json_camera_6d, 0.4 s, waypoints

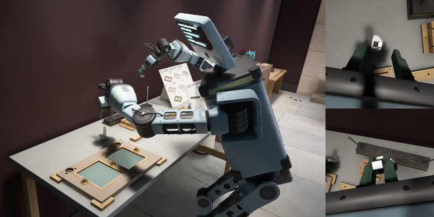R -132 -235 1606, -68 63 38, 18 -36 92, 15. L -303 33 1376, -35 67 65, 80 -14 58, 50. Base. Camera 707, 8 -93 -37
{"right": {"position": [-0.132, -0.235, 1.606], "rotation": [-0.715, -0.688, -0.126, 0.181, -0.356, 0.917], "gripper": 0.015}, "left": {"position": [-0.303, 0.033, 1.376], "rotation": [-0.481, -0.725, 0.493, 0.804, -0.140, 0.578], "gripper": 0.050}, "base": [0.000, 0.000, 0.000]}

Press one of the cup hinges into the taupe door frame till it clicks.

{"right": {"position": [-0.132, -0.235, 1.607], "rotation": [-0.715, -0.688, -0.126, 0.181, -0.356, 0.917], "gripper": 0.000}, "left": {"position": [-0.305, 0.063, 1.389], "rotation": [-0.480, -0.726, 0.492, 0.804, -0.140, 0.578], "gripper": 0.050}, "base": [0.000, 0.000, 0.000]}
